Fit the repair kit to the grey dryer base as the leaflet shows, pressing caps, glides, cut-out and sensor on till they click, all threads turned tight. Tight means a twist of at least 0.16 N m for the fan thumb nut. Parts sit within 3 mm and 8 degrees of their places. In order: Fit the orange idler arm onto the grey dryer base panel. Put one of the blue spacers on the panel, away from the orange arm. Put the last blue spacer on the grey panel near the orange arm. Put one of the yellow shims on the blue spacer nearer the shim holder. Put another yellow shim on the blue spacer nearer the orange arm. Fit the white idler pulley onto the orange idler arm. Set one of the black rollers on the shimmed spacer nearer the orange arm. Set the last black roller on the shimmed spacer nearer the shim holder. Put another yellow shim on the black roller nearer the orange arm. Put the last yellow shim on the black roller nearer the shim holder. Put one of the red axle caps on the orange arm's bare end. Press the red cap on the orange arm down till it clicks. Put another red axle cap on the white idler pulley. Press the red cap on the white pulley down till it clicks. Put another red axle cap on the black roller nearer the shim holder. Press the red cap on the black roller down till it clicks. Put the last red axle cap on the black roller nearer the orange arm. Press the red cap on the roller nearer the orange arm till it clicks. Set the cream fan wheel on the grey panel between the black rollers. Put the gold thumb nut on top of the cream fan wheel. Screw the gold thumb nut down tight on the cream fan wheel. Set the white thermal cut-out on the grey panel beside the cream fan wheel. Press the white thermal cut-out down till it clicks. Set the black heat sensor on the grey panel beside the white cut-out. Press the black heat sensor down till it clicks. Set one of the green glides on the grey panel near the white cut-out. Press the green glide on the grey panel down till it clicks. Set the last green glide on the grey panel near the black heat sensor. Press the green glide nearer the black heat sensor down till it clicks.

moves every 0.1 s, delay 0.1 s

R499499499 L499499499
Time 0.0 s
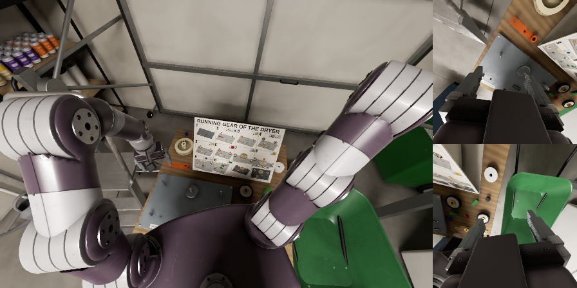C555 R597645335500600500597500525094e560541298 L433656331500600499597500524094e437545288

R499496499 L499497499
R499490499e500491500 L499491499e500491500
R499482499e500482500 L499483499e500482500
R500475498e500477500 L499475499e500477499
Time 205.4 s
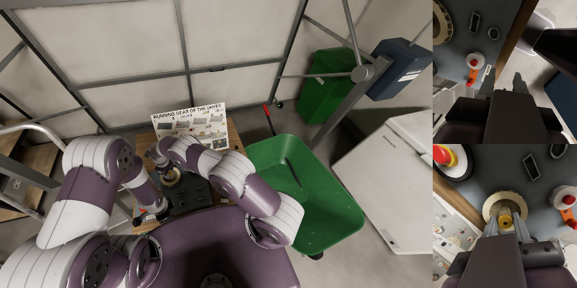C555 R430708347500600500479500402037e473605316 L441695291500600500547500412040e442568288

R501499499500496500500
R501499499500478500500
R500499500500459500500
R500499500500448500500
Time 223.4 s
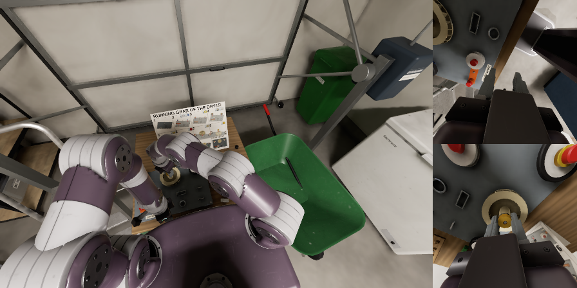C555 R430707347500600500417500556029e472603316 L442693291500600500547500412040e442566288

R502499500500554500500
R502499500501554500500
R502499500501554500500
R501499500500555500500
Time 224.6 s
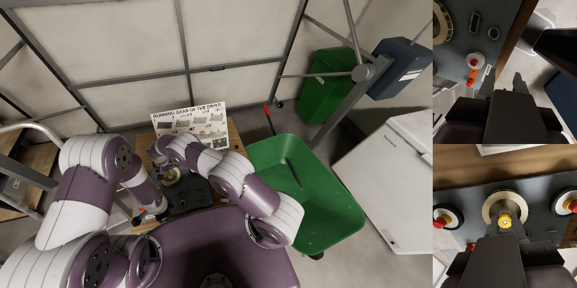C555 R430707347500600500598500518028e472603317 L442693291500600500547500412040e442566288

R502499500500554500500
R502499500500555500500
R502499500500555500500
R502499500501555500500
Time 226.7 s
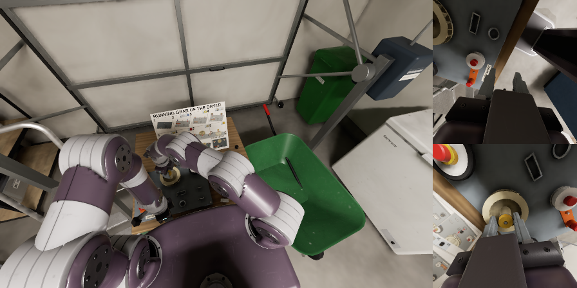C555 R430707347500600500485500401037e472603317 L441693291500600500547500412040e442566288

R501499499500448500500
R501499499500446500500
R501499499500446500500
R501499499500445500500
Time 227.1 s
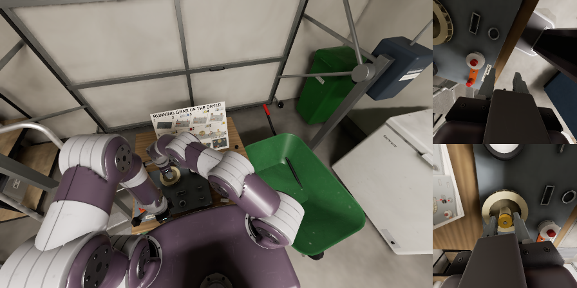C555 R430707347500600500555500416037e472603317 L441693291500600500547500412040e442566288

R501499499500445500500
R501499500500445500500
R501499500500445500500
R501499500500445500500
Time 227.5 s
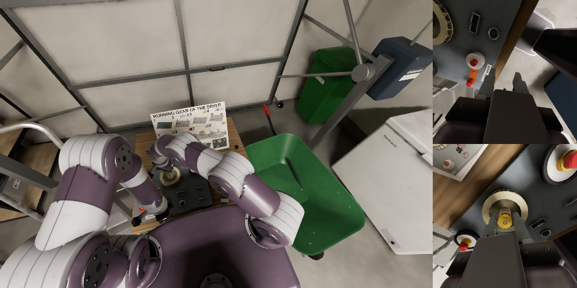C555 R430707347500600500598500480037e472602317 L441693291500600500547500412040e442566288

R501499499500445500500
R501499499500446500500
R501499499500445500500
R501499499500445500500
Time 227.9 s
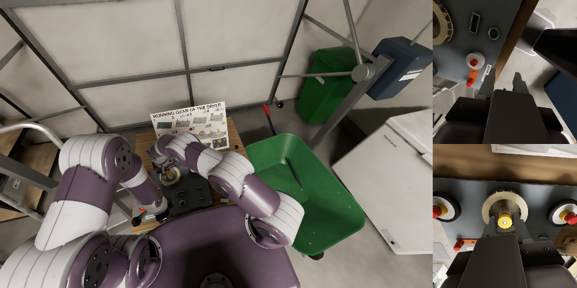C555 R430707347500600500584500555037e472602317 L441693291500600500547500412040e442566288

R502499499500445500500
R501499499500446499500
R501499500500446499500
R501499500500445500500
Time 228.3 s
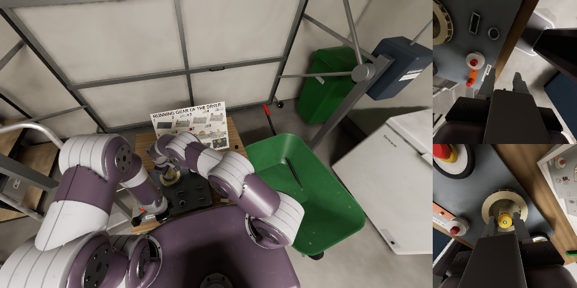C555 R430707347500600500521500598037e472602317 L441693291500600500547500412040e442566288

R502499499500445500500
R501499499500445500500
R501499499500445500500
R501499499500446500500
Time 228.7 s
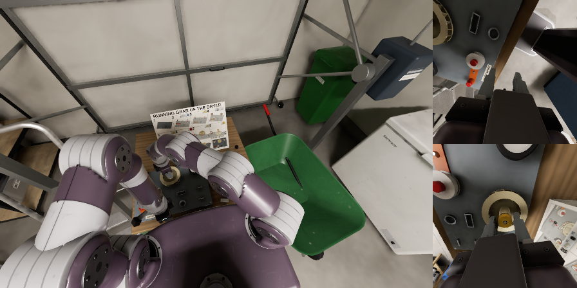C555 R430707347500600500445500583037e472602317 L441693291500600500547500412040e442566288

R501499499500445500500
R501499499500446500500
R501499500500445500500
R501499500500445500500
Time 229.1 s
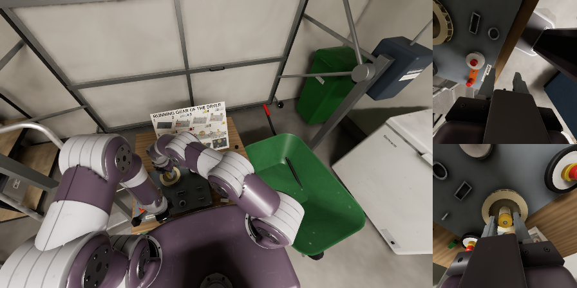C555 R430707347500600500402500521037e472602317 L441693291500600500547500412040e442566288

R501499499500445500500
R502499499500449500463
R502499499500467500500
hold
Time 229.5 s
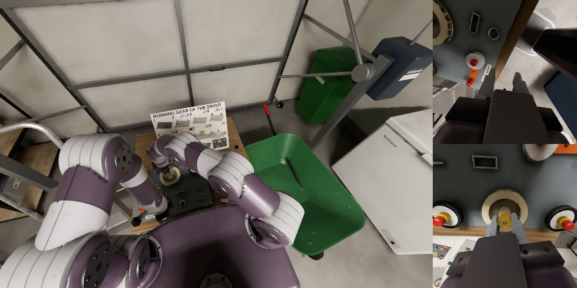C555 R430707347500600500414501449028e472602317 L442693291500600500547500412040e442566288

hold
R502499500500504500500
R502499500500522500500
R502499500500543501500
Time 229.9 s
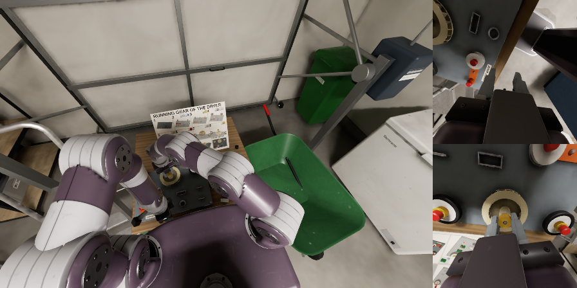C555 R430707347500600500414501449028e472602317 L442693291500600500547500412040e442566288

R502499500500554501500
R502499500500557500500
R502499499500556500500
R502499499500556500500
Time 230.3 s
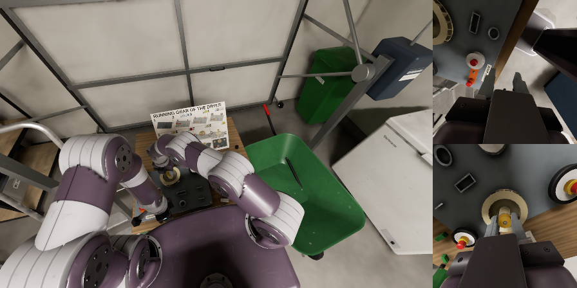C555 R430707347500600500402500521028e472602317 L442693291500600500547500412040e442566288

R502499500500556500500
R502499500500556500500
R502499500500557500500
R502499500500557500500
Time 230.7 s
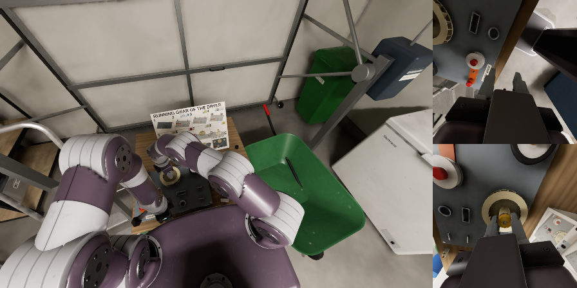C555 R430707347500600500446500584028e472602317 L442693291500600500547500412040e442566288

R502499500500557500500
R502499500500557500500
R502499500500556500500
R502499500500557500500
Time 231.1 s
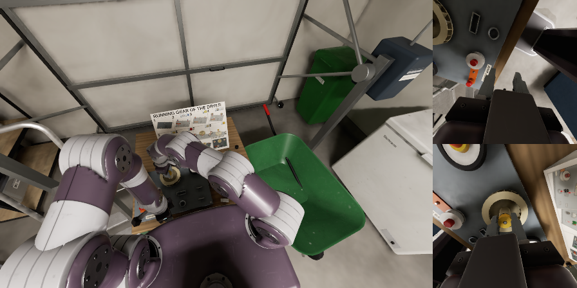C555 R430707347500600500522500598028e472602317 L442693291500600500547500412040e442566288

R502499500500557500500
R502499500500557500500
R502499500500557500500
R502499500500557500500
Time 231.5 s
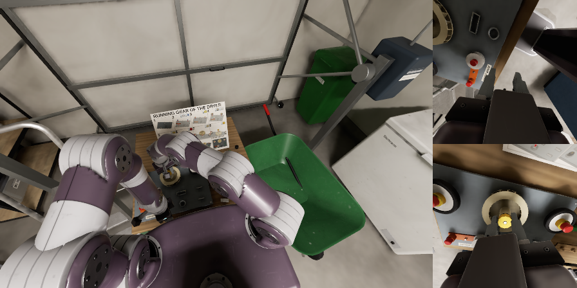C555 R430707347500600500586500552028e472602317 L442693291500600500547500412040e442566288

R502499500500556500500
R502499500500556500500
R502499500500556500500
R502499500500557499500
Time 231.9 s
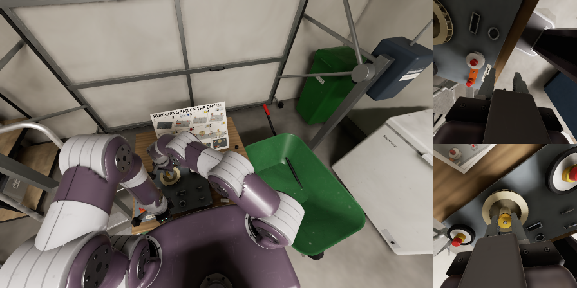C555 R430707347500600500597500476028e472602317 L442693291500600500547500412040e442566288

R502499500500557499500
R502499500500553500500
R502499500501535500500
hold
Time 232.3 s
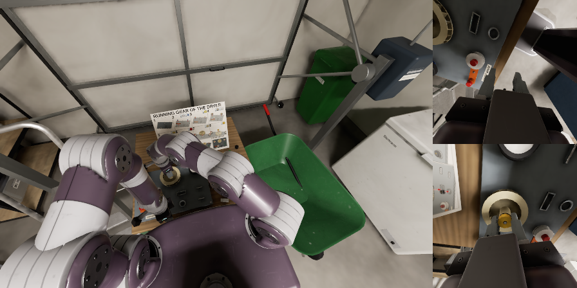C555 R430707347500600500554500416028e472602317 L442693291500600500547500412040e442566288

R502499500500503500500
hold
hold
R502499500500501500513
hold
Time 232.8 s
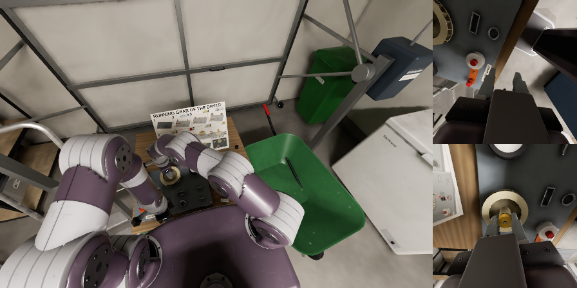C555 R430707347500600500550500414028e472602317 L442693291500600500547500412040e442566288

hold
hold
hold
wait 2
R501499499500500500460
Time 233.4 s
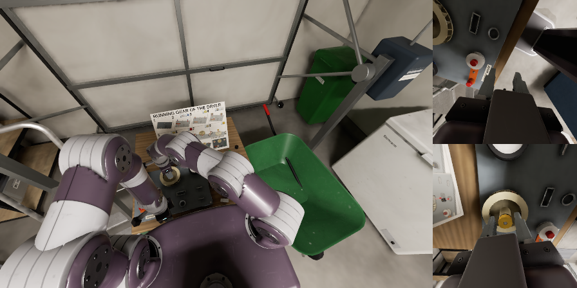C555 R430707347500600500550500413041e472602317 L441693291500600500547500412040e442566288

hold
hold
hold
R501499499501503500500
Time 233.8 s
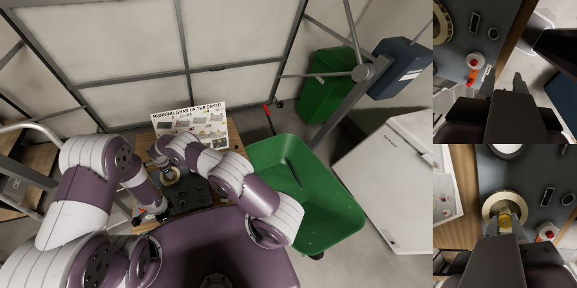C555 R430707347500600500550499413028e472603317 L441693291500600500547500412040e442566288

R501499499501514500500
R501499499500527500500
R501499499500534500500
R501499499500536500500
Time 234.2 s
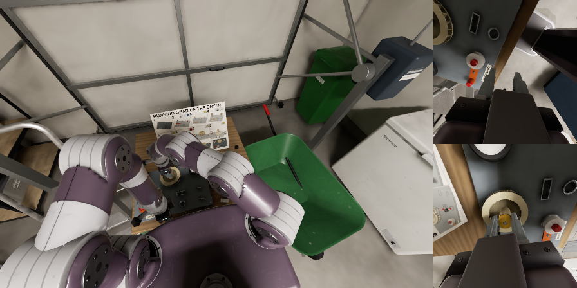C555 R430707347500600500527500404028e472602317 L441693291500600500547500412040e442566288

R501499499500536500500
R501499500501534500500
R501499500501522500500
hold
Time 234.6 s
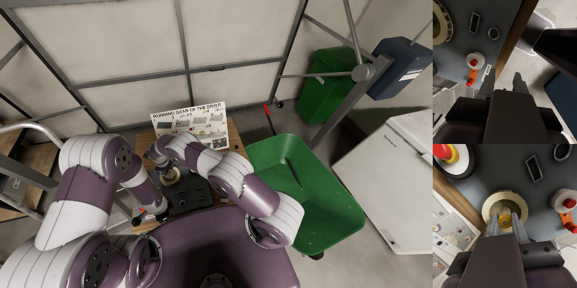C555 R430707347501600500480500402030e472602317 L441693291500600500547500412040e442566288

R501499500500502501500
hold
hold
R501499500500500500510
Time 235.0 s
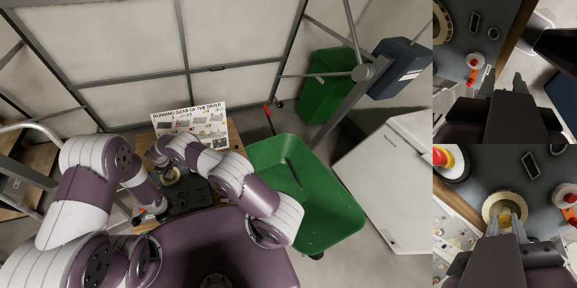C555 R430707347500600500477500403028e472602317 L441693291500600500547500412040e442566288

R501499500500500500509
hold
hold
R501499498500496500500
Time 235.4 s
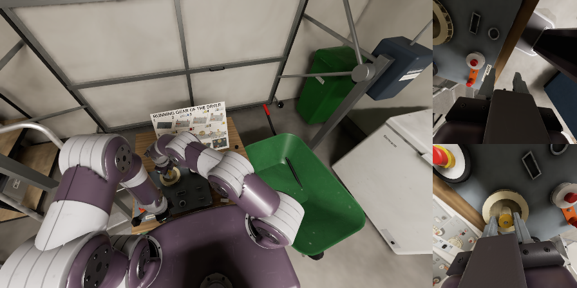C555 R430707347500600500476500403037e472602317 L441693291500600500547500412040e442566288

R501499499500478500500
R501499499500458500500
R501499499500448500500
R501499499500446500500
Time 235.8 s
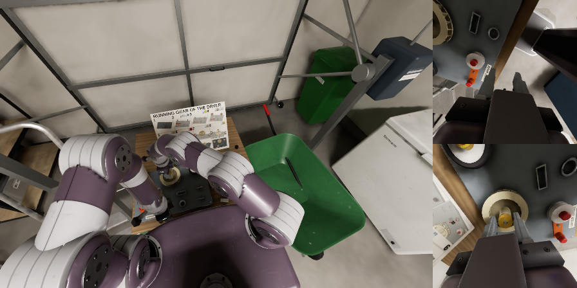C555 R430707347500600500516500401037e472602317 L441693291500600500547500412040e442566288

R501499500500445500500
R501499500500445500500
R501499499500446500500
R501499499500446500500
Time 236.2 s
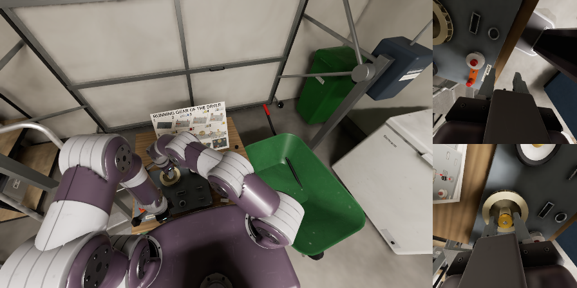C555 R430707347500600500581500441037e472602317 L441693291500600500547500412040e442566288

R501499499500445500500
R501499499500445500500
R501499499500445500500
R502499500500445500500
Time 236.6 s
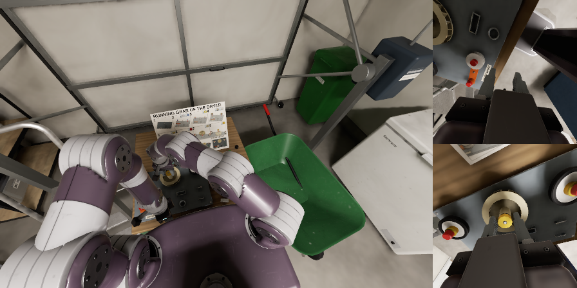C555 R430707347500600500599500516037e472602317 L441693291500600500547500412040e442566288

R502499500500446500500
R501499499500445500500
R501499499500445499500
R501499499500449499500
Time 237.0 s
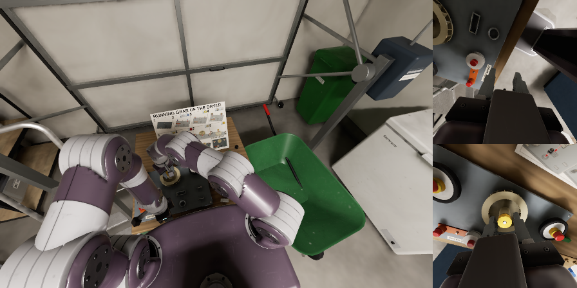C555 R430707347500600500558500581037e472602317 L441693291500600500547500412040e442566288

R501499499500467500500
hold
R501499500500498500500
R501500500500500500463
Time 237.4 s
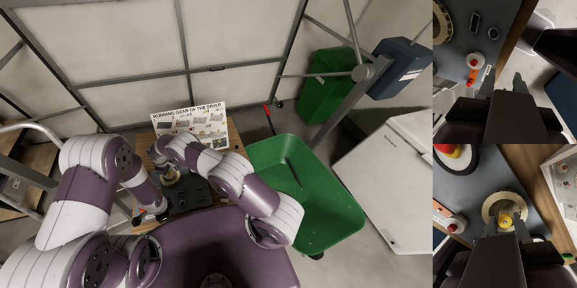C555 R430707347500600500523500597037e472602317 L441693291500600500547500412040e442566288

hold
R501499499
hold
R501499500500504500500
